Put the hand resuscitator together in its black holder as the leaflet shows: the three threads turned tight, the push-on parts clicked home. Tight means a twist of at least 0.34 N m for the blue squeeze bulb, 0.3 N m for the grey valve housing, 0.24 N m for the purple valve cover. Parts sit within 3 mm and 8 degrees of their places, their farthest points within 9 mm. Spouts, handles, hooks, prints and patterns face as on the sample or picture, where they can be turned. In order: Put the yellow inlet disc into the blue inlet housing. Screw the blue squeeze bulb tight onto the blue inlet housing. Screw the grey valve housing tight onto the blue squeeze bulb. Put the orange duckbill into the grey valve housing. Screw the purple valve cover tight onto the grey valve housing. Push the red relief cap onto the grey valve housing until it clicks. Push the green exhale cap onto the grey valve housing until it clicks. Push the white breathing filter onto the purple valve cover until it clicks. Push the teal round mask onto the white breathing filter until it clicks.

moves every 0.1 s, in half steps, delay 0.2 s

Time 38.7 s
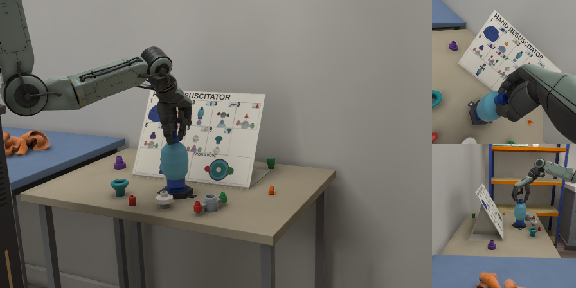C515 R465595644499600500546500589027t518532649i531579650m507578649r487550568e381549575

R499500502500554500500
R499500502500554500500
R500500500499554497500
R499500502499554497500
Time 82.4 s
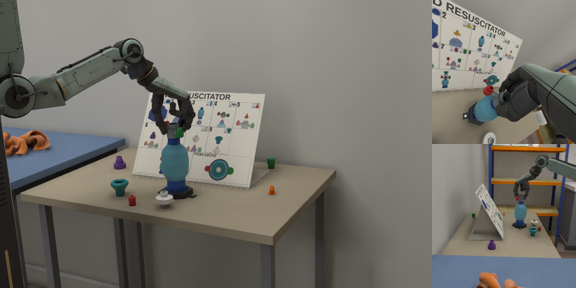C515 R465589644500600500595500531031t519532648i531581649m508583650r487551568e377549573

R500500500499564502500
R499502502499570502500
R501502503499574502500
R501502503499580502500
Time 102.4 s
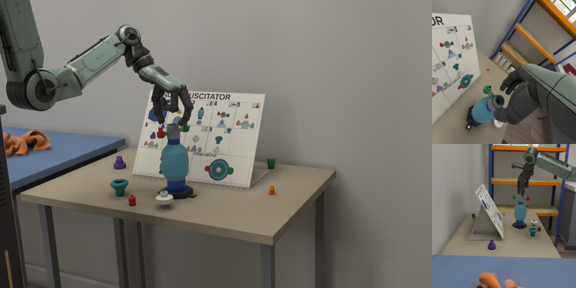C515 R465582644500600501582500443049t519522648i531590650m508591649r487548580e389547588

R500514500499540502500
R500528500499528502500t500502500i500499500m500499500
R500534500499516502500t500501500i499500500m500500501
R500530500t501507500i499497500m500497500r500500499
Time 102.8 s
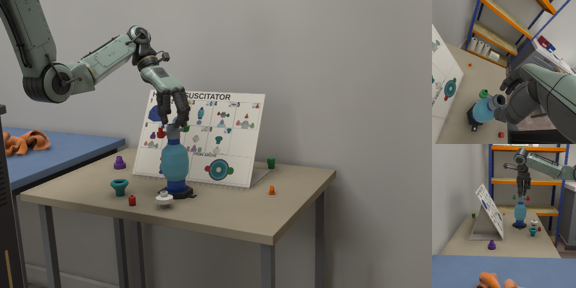C515 R465586644500600500563500422048t519523648i531590650m508590650r487548580e394545596

R500518500t500501500i500499500m500499500r500500501
Rm500499499r500500501
Rt500509499i500495500m500494499r500500498
Rt500500501i500499500m500499500r500500499
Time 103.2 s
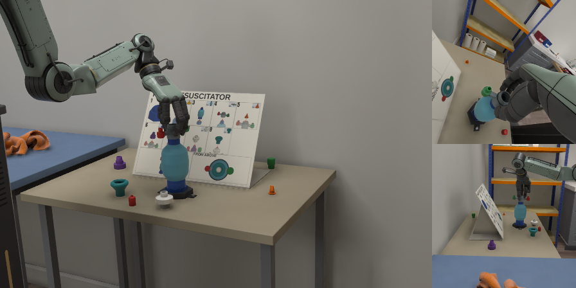C515 R465589644500600500562500422044t520525648i531589650m508589649r487548580e394545596

Rt500502500i500497500m500497500
Rt500497500i500495500m500495501r500500501
Ri500491500m500491500
Rt500503500i500499500m499500500
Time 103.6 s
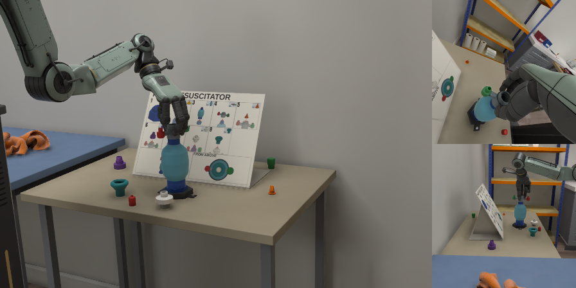C515 R465589644500600500562500422037t520528648i530585650m508584650r487548579e394545596

Rt501514498i500498499m500499499r500500498
Rt502525494i499494498m500495497r500500496
Rt502524493i499489497m500490496
R500500500500496500500t501523494i498486497m499488496r500500496
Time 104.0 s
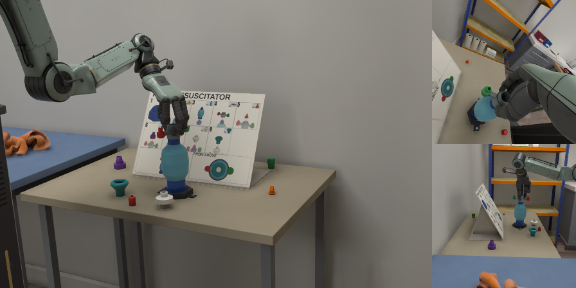C515 R465589644500600500562500422032t520532648i531584650m508583650r487549577e394545596

R500498500500480500500r500500497
R501498498500460500500r500500497
R501500498500438500500t502523493r500501497
R498500499500422500500
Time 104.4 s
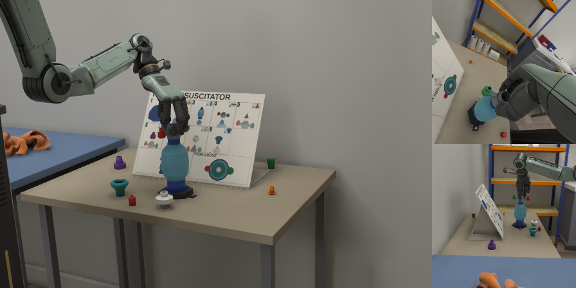C515 R465589644500600500574500432031t520532648i530583650m507582649r487549573e391546593

R498500499500420500500r500501497
R498500499501424498500
R498500499503430499500r500501497
R500500500503434499500
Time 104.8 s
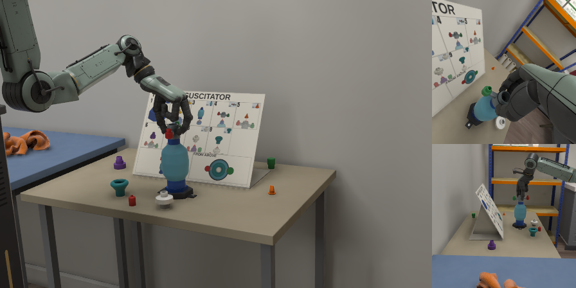C515 R465589644500600499600500491031t520532648i530583650m507582649r487550569e382549579

R500500500501438498500
R498498499500440500500t501523493r499501499
R500500500502442501500
R501500498502444501500
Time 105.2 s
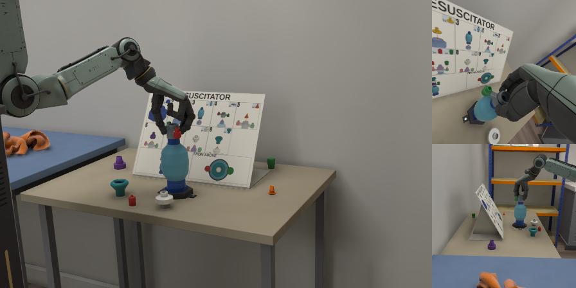C515 R465589644500600499593501538031t520532648i530583650m507582649r486551567e377549572

R501500498500444500500
R500500500500444500500
R500500500500442500500
R501500498500442500500
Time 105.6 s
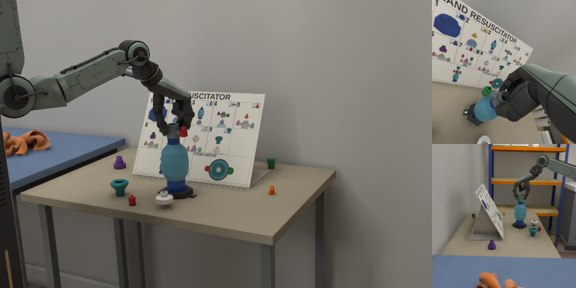C515 R465589644500600499568500573031t519532648i530583650m507582649r486551567e377549573

R501500498500440500500
R500500500500434500500
R500500500500432500500
R501500498499428502500
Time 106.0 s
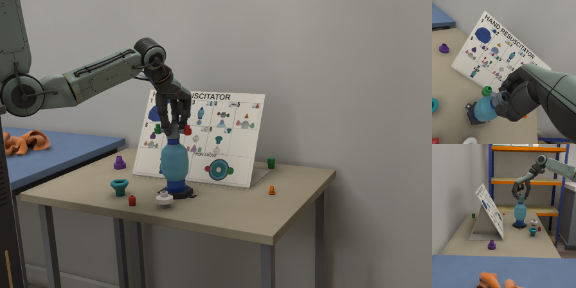C515 R465589644501600500533500594031t519532648i530583650m507582649r486551567e384549576

R501500498499420502500
R502500501499416502500
R502500501499416502500
R500500500497422501500
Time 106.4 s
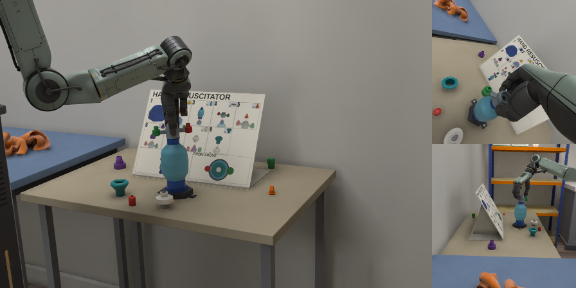C515 R466589644501600500466500594031t519532648i530583650m507582649r486551567e400546582

R500500500498438499500
R500500500500458500500
R498500499499480502500
hold
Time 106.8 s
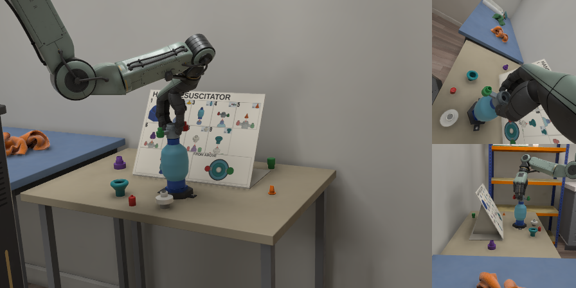C515 R466589644501600501431500573031t519532648i530583650m507582649r486551567e412542589

R500500500
hold
Rt501513497i499492498m500494498
Rt500501500i500499500m500499500
Rt500499500i500501500m500501500
hold
Rt500500499i500501500m500501500
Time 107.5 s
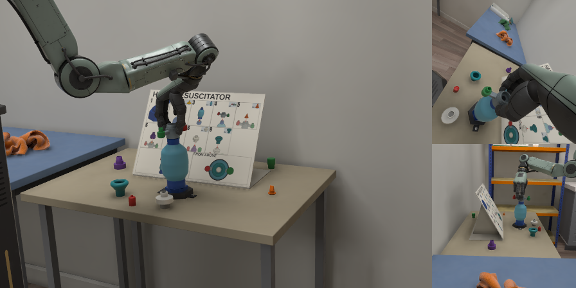C515 R466589644500600500431500572036t519529648i530585650m507583650r486551567e413541589

Ri500501500m500501500
Rt500497500i500504500m500504500
Rt500497500m500504500
Ri500502500
Rt500498500m501500500r500498505
R500492500i500499500r501497507
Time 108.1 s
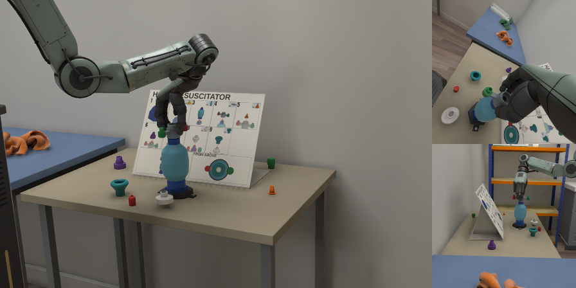C515 R466589644500600500431500572042t519527648i530588650m507587650r486551567e413541589

R500480500r501497508
R500470500500506500500i500499500r501499507
R500466500500516500500t501500501r500500505
R500474500500528500500
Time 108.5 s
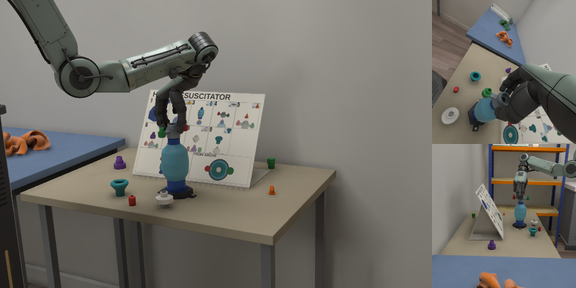C515 R466586644500600500432500573042t519526648i530587650m508587650r487548575e413541589

R498488499500540500500r500500502
R498498499500556500500
R497502501500574500500
R497502501500584500500
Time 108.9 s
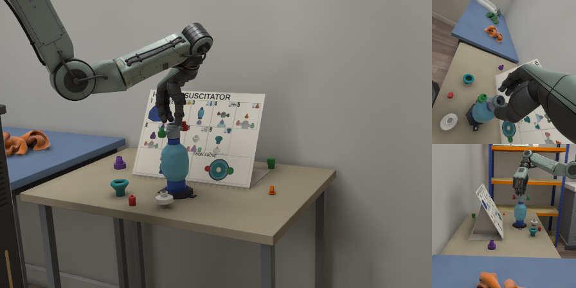C515 R466582644500600500458500591042t520526649i530587650m508587650r487548579e406544585

R498500499501584498500
R498500499501582498500
R499500502501576498500
R499500502501568498500
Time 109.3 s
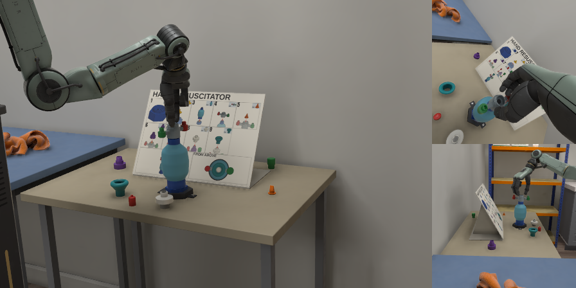C515 R465582644499600500521501598042t520526649i530587650m508587650r487548580e390548578

R499500502501564498500
R499500502498562499500
R500500500498560499500
R500502500501558498500
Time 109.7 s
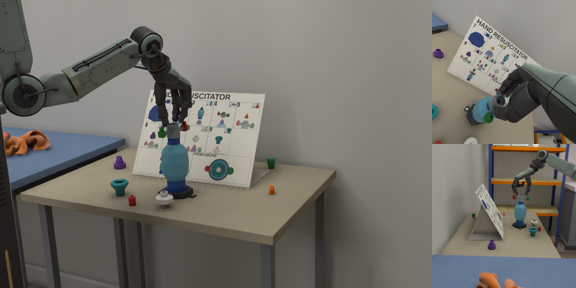C515 R465582644499600500561500579042t520526649i530587650m508587650r487548580e380549574

R499502502501558498500
R499500502498560499500
R499500502498560499500
R499500502500562500500t500498500i500501500m500502500
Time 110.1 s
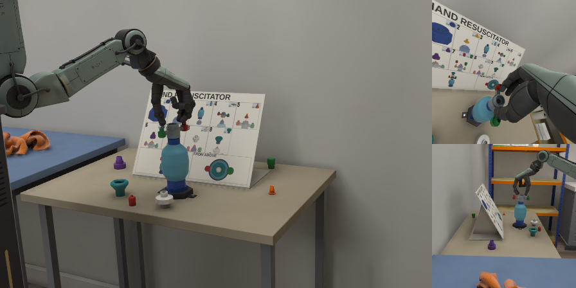C515 R465582644500600500592500539042t520526649i530587650m508587650r487548580e378549573

R501500503500566500500t500496500i500503500m500504500
R501500503499570502500m500503500
R501502503499574502500
R502502501499580502500
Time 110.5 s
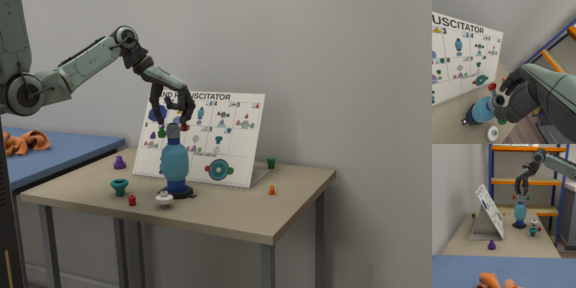C515 R465582644500600500599500489048t520523649i530589650m508590650r487548580e383549579

R502500501499580502500
R501498503499568502500
R499504502499552502500
R498518499499538502500
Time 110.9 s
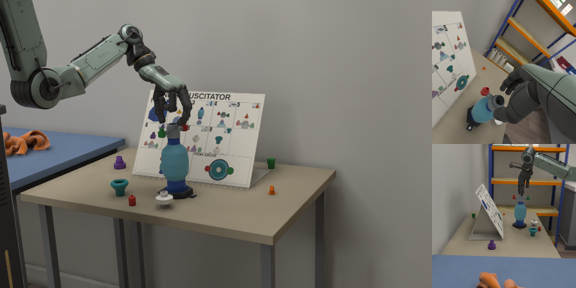C515 R465582644500600501581500441049t519522649i530590650m508590650r487548580e391546592

R500528500499526502500t500503500i500497500m500498500
R500532500499514502500t500505499i500498500m500499500
R500528500t500502500i500499500
R500516500t500501500i500499500
